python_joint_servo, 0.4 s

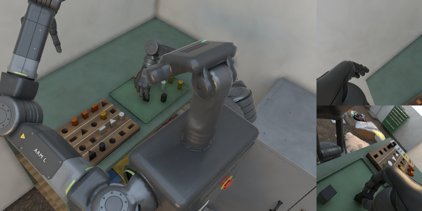R joints 57 45 -61 64 104 -91 -101, 464 -293 49, 0 0 -100, -40 91 0, 7, tips 15 35 124, 24 57 125, 6 57 125, -9 40 63, -21 39 57. L joints 97 10 -52 73 50 -107 46, 566 49 454, 0 0 -100, -100 0 0, 96, tips 15 12 123, 21 -106 124, 4 -106 125, -13 -107 122, -28 -104 102. Torso joints 369. Base. Camera -172 323 992, 44 -49 -75, -69 -72 7
right.servo_j([0.997, 0.778, -1.060, 1.124, 1.808, -1.580, -1.756])
right.gripper.move(0.007)
right.move_thumb(0.015, 0.035, 0.124)
right.move_index(0.024, 0.057, 0.125)
right.move_middle(0.006, 0.057, 0.125)
right.move_ring(-0.009, 0.040, 0.063)
right.move_little(-0.021, 0.039, 0.057)
left.servo_j([1.687, 0.178, -0.900, 1.271, 0.871, -1.869, 0.800])
left.gripper.move(0.096)
left.move_thumb(0.015, 0.012, 0.123)
left.move_index(0.021, -0.106, 0.124)
left.move_middle(0.004, -0.106, 0.125)
left.move_ring(-0.013, -0.107, 0.122)
left.move_little(-0.028, -0.104, 0.102)
torso.move(0.369)
base.move(0.000, 0.000, 0.000)

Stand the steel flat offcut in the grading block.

right.servo_j([1.005, 0.785, -1.056, 1.140, 1.811, -1.590, -1.740])
right.gripper.move(0.000)
right.move_thumb(0.017, 0.050, 0.118)
right.move_index(0.022, 0.048, 0.122)
right.move_middle(0.005, 0.049, 0.121)
right.move_ring(-0.010, 0.040, 0.060)
right.move_little(-0.020, 0.040, 0.054)
left.servo_j([1.687, 0.179, -0.900, 1.273, 0.871, -1.870, 0.800])
